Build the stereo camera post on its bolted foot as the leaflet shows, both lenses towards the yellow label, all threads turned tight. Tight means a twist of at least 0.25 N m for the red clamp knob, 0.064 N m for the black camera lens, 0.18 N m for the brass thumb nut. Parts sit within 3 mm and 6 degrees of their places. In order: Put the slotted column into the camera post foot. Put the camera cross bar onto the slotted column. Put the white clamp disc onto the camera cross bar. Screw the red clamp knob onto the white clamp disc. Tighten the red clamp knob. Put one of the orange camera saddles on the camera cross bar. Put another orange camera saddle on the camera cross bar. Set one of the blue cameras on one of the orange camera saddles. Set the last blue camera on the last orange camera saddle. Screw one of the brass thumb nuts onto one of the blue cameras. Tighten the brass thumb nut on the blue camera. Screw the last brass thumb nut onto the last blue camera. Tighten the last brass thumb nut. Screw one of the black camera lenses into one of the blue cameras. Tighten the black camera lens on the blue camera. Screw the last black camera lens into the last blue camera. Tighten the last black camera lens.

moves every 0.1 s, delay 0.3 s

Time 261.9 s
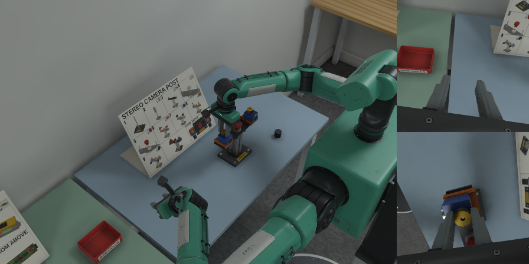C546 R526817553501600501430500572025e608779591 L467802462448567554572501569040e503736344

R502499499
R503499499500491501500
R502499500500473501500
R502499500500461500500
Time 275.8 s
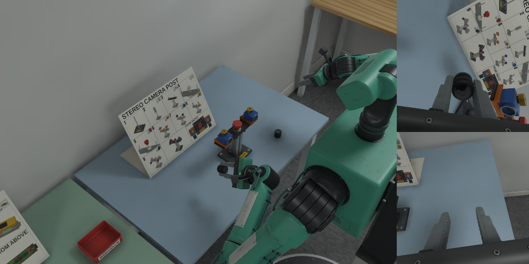C546 R611803616440567544559500580040e732742574 L523827520430541558516430569029e522831408

L518492527505502516500
L518493526505501516500
L517494524504501515500
L513495517503501511500
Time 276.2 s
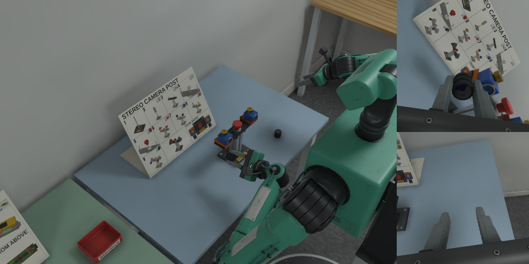C546 R611803616440567544559500580040e731742575 L531824532425518563536431563029e526834420

L509497510503501507500
L504498504502501504500
hold
hold
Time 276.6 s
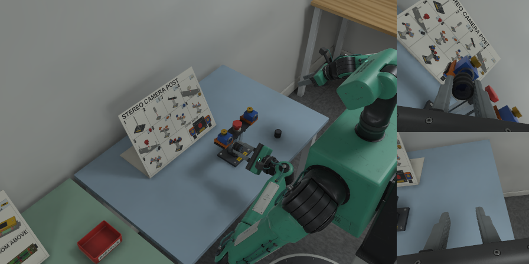C546 R611803616440567544559500580040e731742575 L537822541424501565549436559029e529835428

hold
L497500501e497498505
L494500503
L492499505
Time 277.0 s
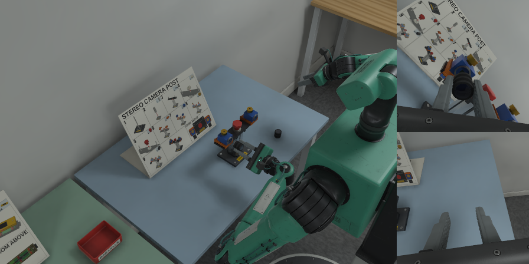C546 R611803616440567544559500580040e731742575 L537822541424499565550436558029e529835428

L492499505
L493499504
L495499503
L497499501
